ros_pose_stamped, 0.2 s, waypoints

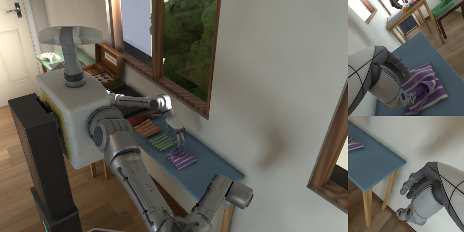R 436 -454 142, -8 25 -96, 95 31 0, 30, tips 15 27 134, 26 74 136, 7 74 135, -11 43 71. L 549 31 85, 1 -12 -99, -7 99 -12, 32, tips 15 -27 134, 25 -75 135, 7 -75 135, -11 -43 71. Base. Camera -281 -977 1137, 52 65 -56, 79 -61 3
right_pose: {position: {x: 0.4365, y: -0.4544, z: 0.1419}, orientation: {x: -0.581, y: -0.803, z: -0.080, w: 0.107}}
right_gripper: {position: 0.0302}
right_thumb: {thumb_x: 0.0147, thumb_y: 0.0274, thumb_z: 0.1344}
right_index: {index_x: 0.0260, index_y: 0.0739, index_z: 0.1358}
right_middle: {middle_x: 0.0071, middle_y: 0.0738, middle_z: 0.1352}
right_ring: {ring_x: -0.0106, ring_y: 0.0431, ring_z: 0.0711}
left_pose: {position: {x: 0.5489, y: 0.0307, z: 0.0846}, orientation: {x: -0.035, y: 0.998, z: -0.059, w: 0.005}}
left_gripper: {position: 0.0320}
left_thumb: {thumb_x: 0.0147, thumb_y: -0.0267, thumb_z: 0.1339}
left_index: {index_x: 0.0253, index_y: -0.0750, index_z: 0.1354}
left_middle: {middle_x: 0.0070, middle_y: -0.0748, middle_z: 0.1352}
left_ring: {ring_x: -0.0106, ring_y: -0.0435, ring_z: 0.0710}
base: {forward: 0.0000, left: 0.0000, turn_left: 0.000}

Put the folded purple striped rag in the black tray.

right_pose: {position: {x: 0.4364, y: -0.4545, z: 0.1419}, orientation: {x: -0.581, y: -0.803, z: -0.080, w: 0.107}}
right_gripper: {position: 0.0301}
right_thumb: {thumb_x: 0.0152, thumb_y: 0.0275, thumb_z: 0.1344}
right_middle: {middle_x: 0.0064, middle_y: 0.0744, middle_z: 0.1359}
right_ring: {ring_x: -0.0106, ring_y: 0.0431, ring_z: 0.0712}
left_pose: {position: {x: 0.5485, y: 0.0348, z: 0.0996}, orientation: {x: -0.022, y: 0.999, z: -0.028, w: 0.003}}
left_thumb: {thumb_x: 0.0146, thumb_y: -0.0265, thumb_z: 0.1337}
left_middle: {middle_x: 0.0070, middle_y: -0.0750, middle_z: 0.1348}
left_ring: {ring_x: -0.0107, ring_y: -0.0439, ring_z: 0.0712}
base: {forward: 0.0000, left: -0.0001, turn_left: 0.000}
